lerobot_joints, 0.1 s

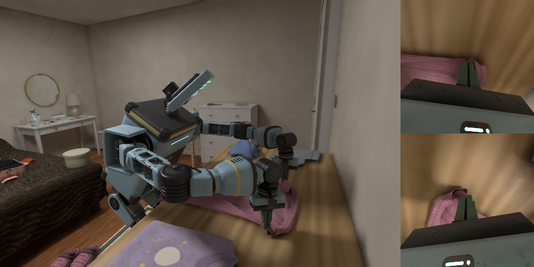R joints 115 28 -85 72 -97 90 -78, 625 -189 821, 0 0 -100, -84 -54 0, 2. L joints 115 21 -81 61 80 -93 127, 654 174 830, 0 1 -100, 100 -3 0, 2. Torso joints 332. Base. Camera 728 -905 1333, -43 87 -24, 90 43 -4
{"right_j1.pos": 115.4, "right_j2.pos": 27.7, "right_j3.pos": -84.6, "right_j4.pos": 72.1, "right_j5.pos": -96.7, "right_j6.pos": 90.4, "right_j7.pos": -78.4, "right_grip.pos": 2, "left_j1.pos": 115.0, "left_j2.pos": 20.9, "left_j3.pos": -80.7, "left_j4.pos": 60.9, "left_j5.pos": 80.4, "left_j6.pos": -92.7, "left_j7.pos": 127.3, "left_grip.pos": 2, "t1.pos": 332.4, "forward.pos": 0.0, "left.pos": 0.0, "turn_left.pos": 0.0}

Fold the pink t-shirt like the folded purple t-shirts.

{"right_j1.pos": 115.3, "right_j2.pos": 27.6, "right_j3.pos": -84.6, "right_j4.pos": 72.0, "right_j5.pos": -96.7, "right_j6.pos": 90.4, "right_j7.pos": -78.5, "right_grip.pos": 0, "left_j1.pos": 115.0, "left_j2.pos": 20.9, "left_j3.pos": -80.7, "left_j4.pos": 60.7, "left_j5.pos": 80.4, "left_j6.pos": -92.7, "left_j7.pos": 127.2, "left_grip.pos": 4, "t1.pos": 332.4, "forward.pos": 0.5, "left.pos": 0.0, "turn_left.pos": 0.0}
